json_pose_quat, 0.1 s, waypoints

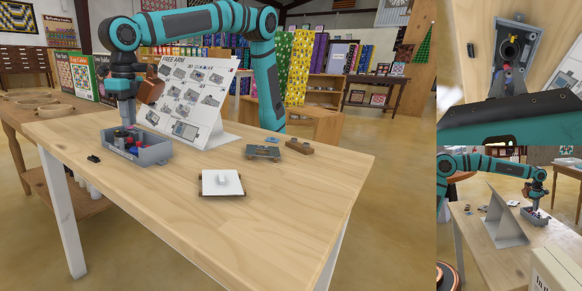R 802 -174 89, 0 1 -100, -94 -34 0, 19. Base. Camera 1200 398 277, -78 -52 -36, -56 83 4
{"arm": {"position": [0.802, -0.174, 0.089], "rotation": [0.004, -0.819, 0.574, 0.004], "gripper": 0.019}, "base": [0.000, 0.000, 0.000]}

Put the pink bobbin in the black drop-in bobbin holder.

{"arm": {"position": [0.804, -0.215, 0.077], "rotation": [0.002, -0.820, 0.572, 0.002], "gripper": 0.000}}
